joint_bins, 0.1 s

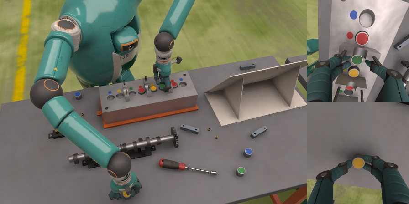R joints 93 76 -106 66 114 -65 -61, 522 -496 31, 0 0 -100, 43 90 0, 24, tips 0 -21 145, 12 20 147, -12 20 146. L joints 130 27 -107 101 -62 58 55, 373 -56 118, 0 -1 -100, 86 -51 0, 35, tips 0 26 145, 12 -25 147, -12 -25 146. Torso joints 470. Base. Camera 811 -712 991, -37 50 -78, 81 59 -1

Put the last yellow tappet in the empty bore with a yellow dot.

131 130 129 130 127 125 129 16 128 128 127 128 127 127 128 128 128 130 130 131 128 131 131 127 70 128 128 128 128 128 128 128 128 128 128 128 128 128
